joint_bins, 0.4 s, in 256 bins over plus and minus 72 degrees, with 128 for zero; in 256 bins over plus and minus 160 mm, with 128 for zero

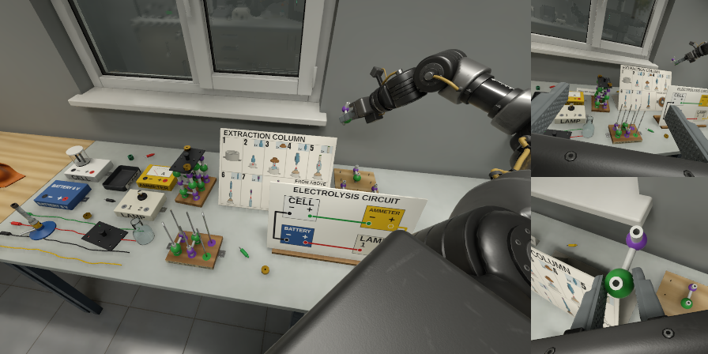R joints 109 95 -102 94 -54 -4 -81, 494 -687 342, 68 -6 -73, -17 -98 -8, 30. L joints 20 60 6 113 -50 29 -110, 509 319 455, 44 -89 -7, -90 -44 0, 110. Torso joints 820. Base. Head -38 44. Camera 114 -51 740, 57 -44 -69, -61 -79 0

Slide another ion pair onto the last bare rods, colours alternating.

133 124 115 162 138 102 156 55 127 128 128 128 128 128 127 255 131 128 128 128 128 128
